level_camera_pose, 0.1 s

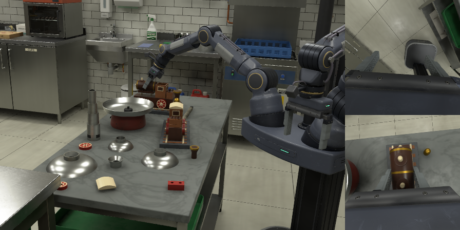R -126 521 2089, -49 86 12, 24 0 97, 50. L 378 388 1011, 0 100 0, -55 0 84, 110. Base. Camera 1441, 1 31 95, 100 -3 0
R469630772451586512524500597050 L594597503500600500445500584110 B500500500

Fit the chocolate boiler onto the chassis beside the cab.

R469631772451586512525500597040
